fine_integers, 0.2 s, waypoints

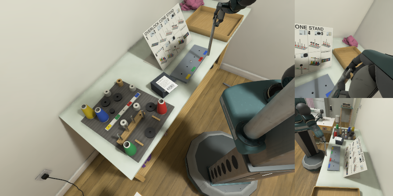R 555 119 1101, 6 26 -96, 99 -14 2, 5, tips 18 32 107, 18 59 108, 6 45 64. Base. Camera -231 465 1636, 55 7 -83, -5 -99 -11
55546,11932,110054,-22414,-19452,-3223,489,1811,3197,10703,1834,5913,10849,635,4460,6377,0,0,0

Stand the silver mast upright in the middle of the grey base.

56904,18872,110054,-21719,-20054,-3311,0,1815,3530,10534,1928,5376,10584,633,4405,6372,6,0,-1
